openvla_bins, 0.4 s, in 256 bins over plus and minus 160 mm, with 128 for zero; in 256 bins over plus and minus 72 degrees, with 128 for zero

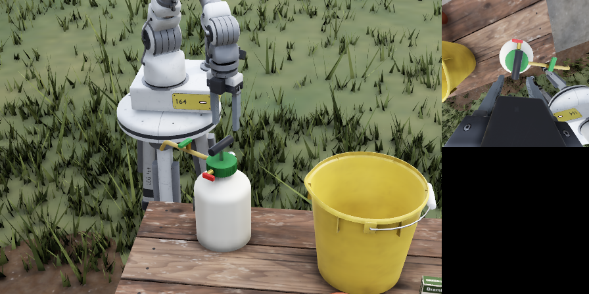R 12 -62 1660, 3 84 54, -83 -29 49, 49. Camera 1888, -3 -84 -54

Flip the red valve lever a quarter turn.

120 148 132 128 133 130 155
